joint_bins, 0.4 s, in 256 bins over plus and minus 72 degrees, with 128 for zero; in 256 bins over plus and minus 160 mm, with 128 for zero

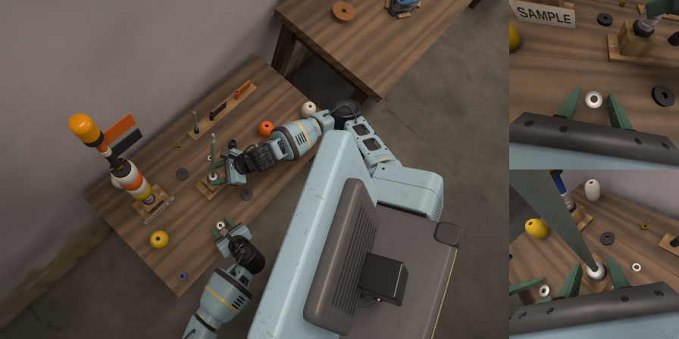R joints 87 50 -70 117 40 -52 -146, 562 -141 702, 57 42 -71, 59 -80 0, 45. L joints 88 21 -97 116 5 -77 -101, 458 -20 618, 65 -28 -71, -41 -91 -1, 48. Torso joints 258. Base. Camera 406 117 1698, 4 -33 -94, -87 -48 13

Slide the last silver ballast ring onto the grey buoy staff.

128 128 128 128 128 128 128 103 128 128 128 128 128 128 128 53 128 128 128 128
